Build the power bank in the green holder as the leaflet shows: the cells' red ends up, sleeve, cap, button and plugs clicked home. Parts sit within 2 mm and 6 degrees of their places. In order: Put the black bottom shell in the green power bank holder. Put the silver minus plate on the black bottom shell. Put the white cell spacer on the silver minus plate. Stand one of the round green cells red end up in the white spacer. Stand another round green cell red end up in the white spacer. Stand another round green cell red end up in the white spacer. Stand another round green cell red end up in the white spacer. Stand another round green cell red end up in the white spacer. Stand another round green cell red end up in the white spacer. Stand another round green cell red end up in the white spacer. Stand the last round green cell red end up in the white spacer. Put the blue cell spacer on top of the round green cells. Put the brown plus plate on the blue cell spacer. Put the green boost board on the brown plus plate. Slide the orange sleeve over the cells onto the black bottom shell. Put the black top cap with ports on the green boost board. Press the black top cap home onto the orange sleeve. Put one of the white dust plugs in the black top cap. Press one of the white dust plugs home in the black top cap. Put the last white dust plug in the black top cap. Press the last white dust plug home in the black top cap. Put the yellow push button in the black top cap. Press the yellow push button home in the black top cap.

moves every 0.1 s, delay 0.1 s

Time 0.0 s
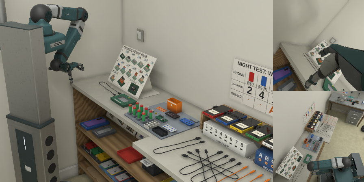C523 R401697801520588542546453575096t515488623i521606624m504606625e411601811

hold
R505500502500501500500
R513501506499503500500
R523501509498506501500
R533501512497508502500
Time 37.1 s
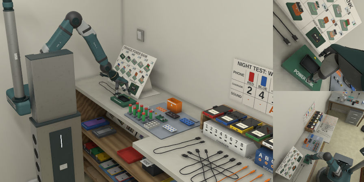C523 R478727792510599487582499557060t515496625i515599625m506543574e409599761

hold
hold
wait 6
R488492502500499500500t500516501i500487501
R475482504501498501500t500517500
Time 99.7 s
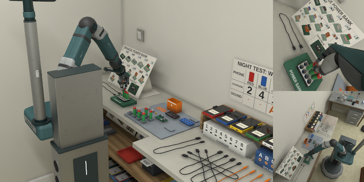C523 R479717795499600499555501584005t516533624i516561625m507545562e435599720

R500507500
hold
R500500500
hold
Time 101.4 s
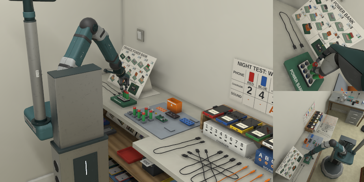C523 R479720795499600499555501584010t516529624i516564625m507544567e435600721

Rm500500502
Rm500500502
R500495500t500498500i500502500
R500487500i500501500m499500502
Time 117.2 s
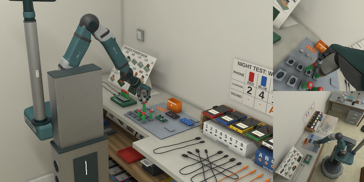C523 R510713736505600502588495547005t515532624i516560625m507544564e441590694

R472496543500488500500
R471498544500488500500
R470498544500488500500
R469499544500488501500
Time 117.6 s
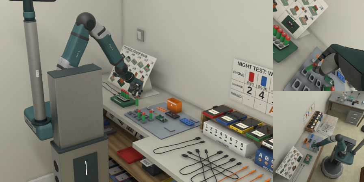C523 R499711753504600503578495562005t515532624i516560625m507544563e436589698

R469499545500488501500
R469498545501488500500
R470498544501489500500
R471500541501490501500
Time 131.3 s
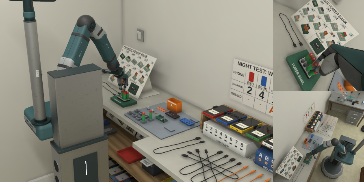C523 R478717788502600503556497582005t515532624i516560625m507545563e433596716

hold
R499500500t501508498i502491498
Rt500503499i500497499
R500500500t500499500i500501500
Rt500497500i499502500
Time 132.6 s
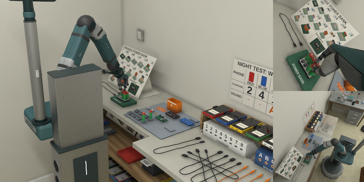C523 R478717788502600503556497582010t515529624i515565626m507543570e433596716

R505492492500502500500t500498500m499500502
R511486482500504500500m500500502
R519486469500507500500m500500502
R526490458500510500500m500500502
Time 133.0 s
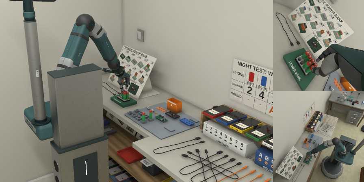C523 R481713783502600503560496580013t515527625i515567626m506543572e432594712

R530494453500512500500
R532495451500513500500
R532497450499513500500
R532499450499513500500
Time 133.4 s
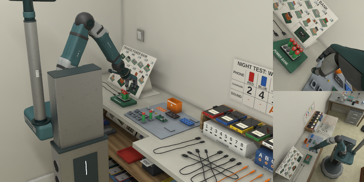C523 R493710764502600503573496568013t515527624i515567626m506543574e433590703

R533500450499513499500
R533500449500513499500
R533501448500514499500
R532503448499514500500
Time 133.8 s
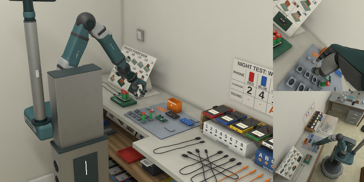C523 R506710743503600503585496552013t515527624i515567626m506543574e436589696

R532506449499513500500
R531508451499512499500
R525512460500510499500
R517514473500507499500
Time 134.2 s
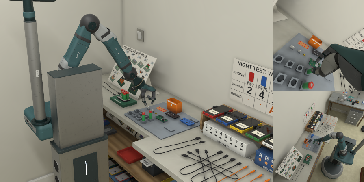C523 R519713724504600502593496536013t515527624i515567626m506543574e441590690

R509510485
R503504493499501500500
hold
hold
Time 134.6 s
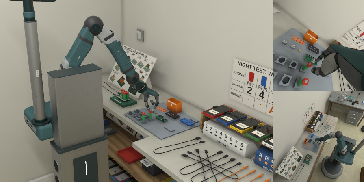C523 R522716719504600502595496531013t515527624i515567626m506543574e446592689

hold
hold
R498505507500498500500
R495510512500497500500
R496513510
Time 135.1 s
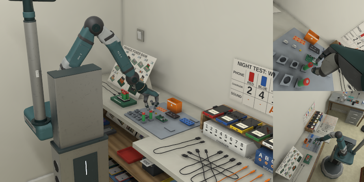C523 R521717720504600501594496533013t515527624i515567626m506543574e447593690

R498512504
R500507501
R500502500
hold
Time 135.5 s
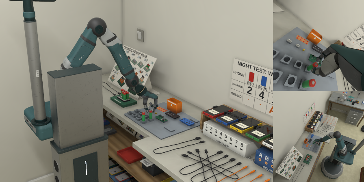C523 R521722722504600502594496534013t515527624i515567626m506543574e450595692

hold
Rt500506500i500494500
hold
Ri500494500
Rt500505500i500494500
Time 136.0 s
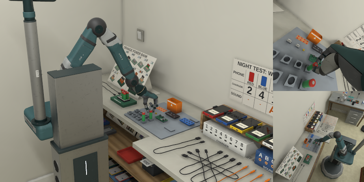C523 R521721722504600502594496534007t515531625i515562626m506543574e450595692

Rt501503499i501495499
Rt501508497i502491497m500500498
Rt501513496i502487495m500500497
Rm500500497
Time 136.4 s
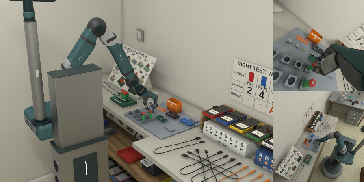C523 R521721722504600502594496534005t515531625i516560626m506543574e450595692

Rt501514496i502487496m500500497
Rm500500497
Rm500500497
hold
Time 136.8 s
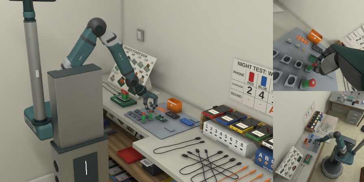C523 R521721722504600502594496534005t515532624i516560626m506543569e450595692

Rm500500497
R500496500
R500488500
R497480504500498499500m500500497
R491473512500496500500
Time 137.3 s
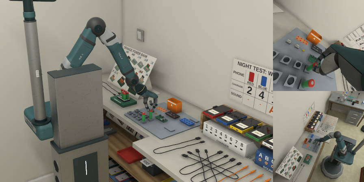C523 R521719722504600502594496534005t515532624i516560626m506544566e448594691

R486469521500494500500
R482465527500493500500t502514496m500501499
R479464531500491500500
R476467534500491501500
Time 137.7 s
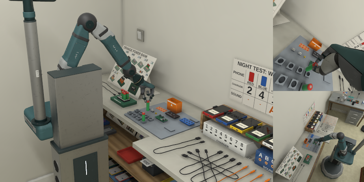C523 R515706729505600502591495541005t515532624i516560626m506544564e436588690

R474474539500490501500
R472483543500488500500
R470491545500488500500
R469497546501488501500
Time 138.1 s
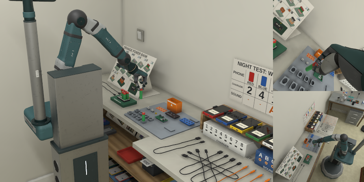C523 R506696742504600502585495553005t515532624i516560626m507545563e426584689

R469500547501488500500
R468501547500487500500
R467501547500487501500
R467501547501488501500
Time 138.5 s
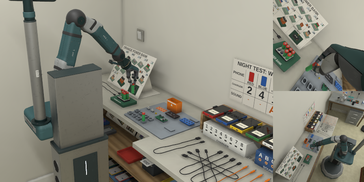C523 R492694763504600503572496570005t515532624i516560626m507545563e424585693

R467501546501489500500
R468501546501489500500
R471507542500490500500
R475519534500492501500
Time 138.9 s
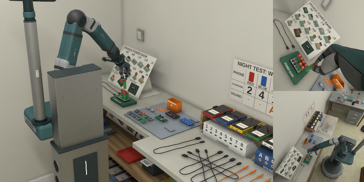C523 R480694782503600503559495581005t515532624i516560626m507545563e424586700

R483529523501495501500
R491534512501498500500
R496534504
R498530501
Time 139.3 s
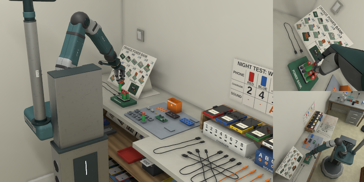C523 R473705792502600503552496585005t515532624i516560626m507545563e427591710

R499520500
R499509500
hold
hold
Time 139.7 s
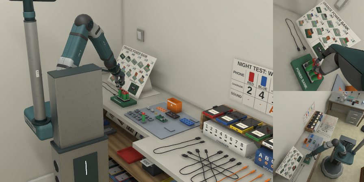C523 R472714792502600504552496585005t515532624i516560626m507545563e430595715

hold
R504500500501501499500
R507501499
R506503499501501499500
R504504500501501500500
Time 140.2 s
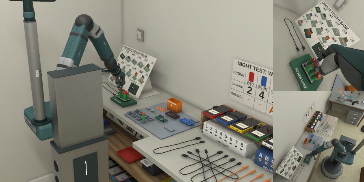C523 R474714792503600505552494585005t515532624i516560626m507545563e431595716

R502505500
R501505500
R501504500
hold
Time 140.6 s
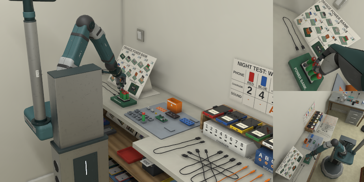C523 R475716792503600505553494584005t515532624i516560626m507545563e432596717

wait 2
Rt501507498i501493498
Rt500501500i500499500
Rt500498500i500502500
Rt500496500i500504500
Rt500496500
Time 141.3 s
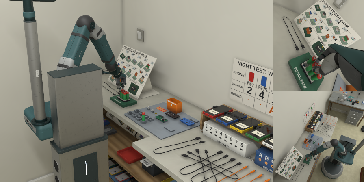C523 R475717792503600505553494584008t515530625i516562626m506545563e432596717

Rt500498500i499504500m500500502
Ri499502500m500499505
Rm500499504
Rm500499507
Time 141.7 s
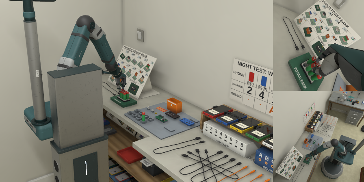C523 R475717792503600505553494584012t515528625i515566626m507544566e432596717

hold
Ri500499499m500500505
hold
Rm500500502
R502496496500501500500t500499500i500502500
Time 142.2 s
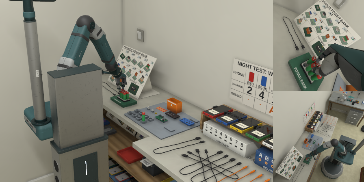C523 R475717792503600505553494584011t515528625i515565625m507543573e432596717

R504488489500502500500
R510485477500504500500
R516488463500507500500
R521492455500510500500
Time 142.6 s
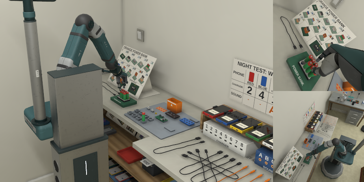C523 R477713787504600505556494582013t515527625i516567625m507543574e431593713

R523494452500511500500
R523496450499511500500
R523498449499512500500
R524499449499512501500
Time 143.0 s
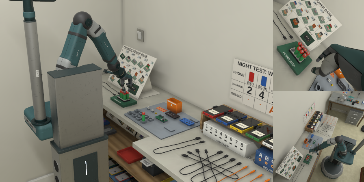C523 R486710767504600505568493573013t515527625i516567625m507543574e431589702

R524499449499513500500
R524500448499513500500
R525501448499513500500
R525502448499514500500
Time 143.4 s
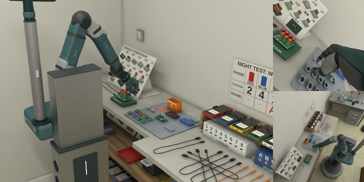C523 R495710746504600504581494559013t515527625i516567625m507543574e431587694

R524503447499514500500
R524504448499514500500
R524506448499514500500
R521510455499512500500
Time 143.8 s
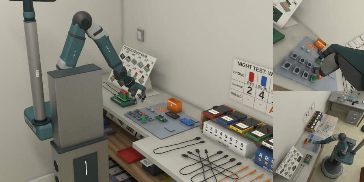C523 R504711726505600503591495541013t515527625i516567625m507543574e433586688

R515514466499509500500
R509512479499505500500
R505506490
hold
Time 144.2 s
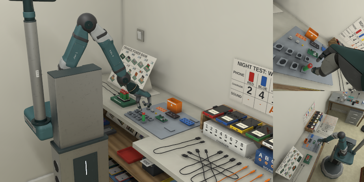C523 R511715712504600502596495529013t515527625i516567625m507543574e439588686

hold
hold
hold
R497505506500498500500
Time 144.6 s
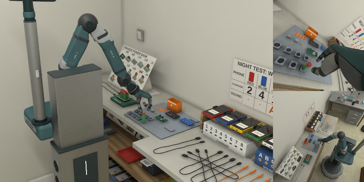C523 R511716711504600501596495528013t515527625i516567625m507543574e440589686

R495511511500497500500
R497513509
R498512504500499500500
R499507501
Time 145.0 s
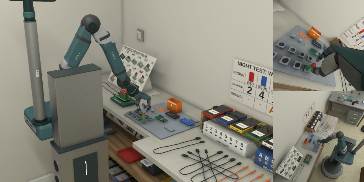C523 R510720714504600501595495531013t515527625i516567625m507543574e443590688

hold
hold
Rt500506500i500496500
hold
Rt500506500i500496500
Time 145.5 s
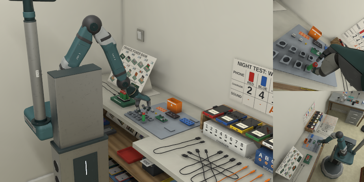C523 R510721714504600501595495532012t515528625i516566625m507543574e444591689

Rt500505500i500495500
Rt500501500i500499500
Rt500505498i500495498
Rt501510497i501491497m500500497
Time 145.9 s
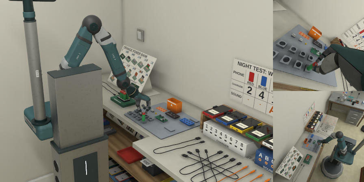C523 R510721714504600501595495532006t515532625i515563626m507543574e444591689

Rt501514495i502488496
Rt501513496m500500497
R500500500i502488496m500500497
Rm500500497
Rm500500497
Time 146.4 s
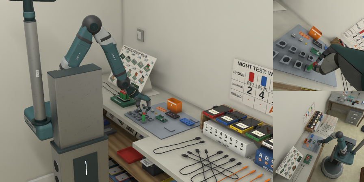C523 R510721714504600501595495532003t515534624i516562625m507543570e444591689

Rm500500497
R500499500
R500492500m500500497
R499483502
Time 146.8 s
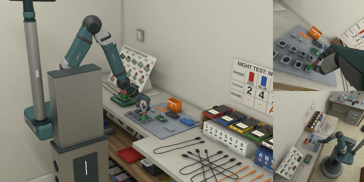C523 R510721714504600501595495532003t515534624i516562625m507543567e444591689

R494475510500497500500
R490470520500494500500m500501498
R486466529500492500500
R483464535500490501500
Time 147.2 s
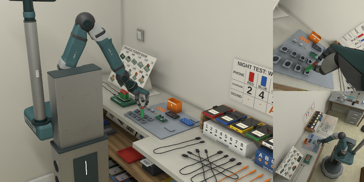C523 R508711718505600502593495536004t515534624i516562625m507544564e435587687

R481466539500489501500
R480471543500488500500
R478480547500487500500
R476488550500487501500
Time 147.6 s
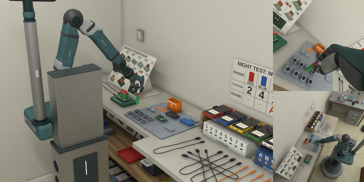C523 R500697734504600502586495550004t515534624i515562625m507544563e422583685

R474495552501487501500
R473499553501487500500
R473501553500487500500
R473501553500487501500
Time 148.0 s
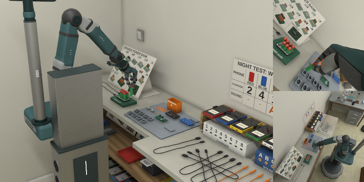C523 R490694754504600503575496566004t515534624i515562625m507544563e420583688

R473501553501487500500
R473501553501488500500
R472501552501489501500
R473502551501489501500
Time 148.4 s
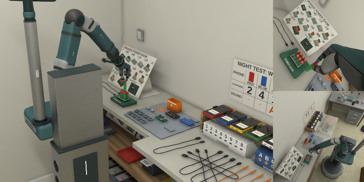C523 R480694776503600503561496579004t515534624i515562625m507544563e422585697

R477511545501491500500
R481522536501493500500
R488531522
R494536509
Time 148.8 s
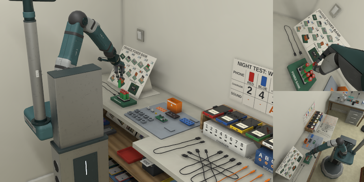C523 R471699794502600503550496586004t515534624i515562625m507544563e425589708

R497534502500499500500
R498528500
R499516500
hold
